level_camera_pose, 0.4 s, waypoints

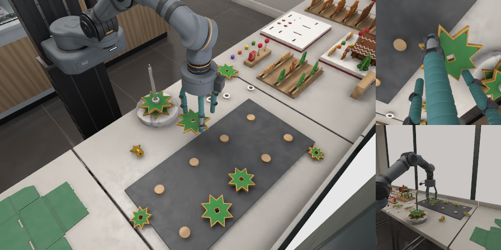R 17 625 555, 1 100 0, -83 1 -55, 88. Base. Camera 725, -3 77 64, 100 3 0
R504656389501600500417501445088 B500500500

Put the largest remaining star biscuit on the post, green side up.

R487627404500600501412500453085
